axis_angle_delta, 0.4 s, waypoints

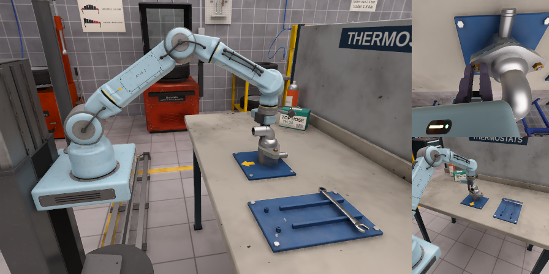R 682 -46 95, -1 0 -100, 18 -98 0, 13. Base. Camera 312 -816 440, 17 90 -39, 98 -19 0

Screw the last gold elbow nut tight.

position: -0.4 0.1 -0.1; rotation: 0.00 0.00 -1.00 29.0; gripper: 0.0
base: 0.0 0.0 0.0
